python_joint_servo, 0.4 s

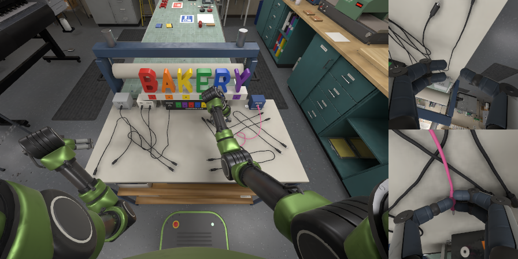R joints -14 34 71 -41 -113 -80, 652 -153 2, 6 0 -100, 15 99 1, 0, tips 0 -9 127, 12 8 130, -12 8 131. L joints 43 7 134 -11 -104 -121, 424 488 132, 48 -12 -87, -10 98 -19, 21, tips 0 20 130, 12 -18 131, -12 -18 131. Torso joints 542. Base. Head 0 55. Camera 106 1 717, 57 0 -82, 0 -100 0
right.servo_j([-0.238, 0.598, 1.232, -0.720, -1.969, -1.400])
right.gripper.move(0.000)
right.move_thumb(0.000, -0.009, 0.127)
right.move_index(0.012, 0.008, 0.130)
right.move_middle(-0.012, 0.008, 0.131)
left.servo_j([0.748, 0.124, 2.340, -0.192, -1.813, -2.103])
left.gripper.move(0.021)
left.move_thumb(0.000, 0.020, 0.130)
left.move_index(0.012, -0.018, 0.131)
left.move_middle(-0.012, -0.018, 0.131)
torso.move(0.542)
base.move(0.000, 0.000, 0.000)
head.move(-0.001, 0.960)

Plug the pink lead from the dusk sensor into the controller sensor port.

right.servo_j([-0.238, 0.599, 1.234, -0.721, -1.970, -1.401])
right.move_thumb(0.000, 0.008, 0.116)
right.move_index(0.012, -0.009, 0.118)
right.move_middle(-0.012, -0.012, 0.115)
left.move_middle(-0.012, -0.019, 0.131)
